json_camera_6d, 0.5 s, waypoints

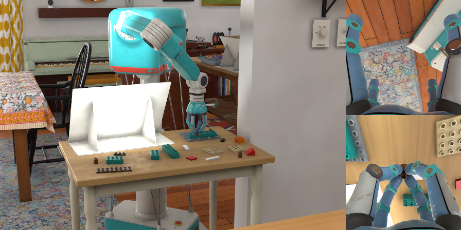R 100 64 2017, 0 97 23, -46 21 -87, 10, tips 0 -11 122, 12 0 123, 0 12 122, -11 0 123. L -95 209 2860, 5 98 17, 80 6 -59, 126, tips 0 73 123, 73 0 123, 0 -73 123, -73 0 123. Base. Camera 1339, 0 -97 -23
{"right": {"position": [0.100, 0.064, 2.017], "rotation": [0.890, 0.105, -0.443, -0.456, 0.205, -0.866], "gripper": 0.010, "thumb": [0.000, -0.011, 0.122], "index": [0.012, 0.000, 0.123], "middle": [0.000, 0.012, 0.122], "ring": [-0.011, 0.000, 0.123]}, "left": {"position": [-0.095, 0.209, 2.860], "rotation": [0.593, -0.172, 0.787, 0.804, 0.060, -0.592], "gripper": 0.126, "thumb": [0.000, 0.073, 0.123], "index": [0.073, 0.000, 0.123], "middle": [0.000, -0.073, 0.123], "ring": [-0.073, 0.000, 0.123]}, "base": [0.000, 0.000, 0.000]}

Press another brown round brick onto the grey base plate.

{"right": {"position": [0.076, 0.047, 2.133], "rotation": [0.894, 0.104, -0.436, -0.448, 0.207, -0.870], "gripper": 0.000, "thumb": [0.000, 0.001, 0.116], "index": [-0.007, 0.000, 0.111], "middle": [0.000, -0.006, 0.111], "ring": [0.008, 0.000, 0.111]}, "left": {"position": [-0.095, 0.209, 2.860], "rotation": [0.593, -0.172, 0.787, 0.804, 0.062, -0.592], "gripper": 0.126, "thumb": [0.000, 0.073, 0.123], "index": [0.073, 0.000, 0.123], "middle": [0.000, -0.073, 0.123], "ring": [-0.073, 0.000, 0.123]}, "base": [0.000, 0.000, 0.000]}
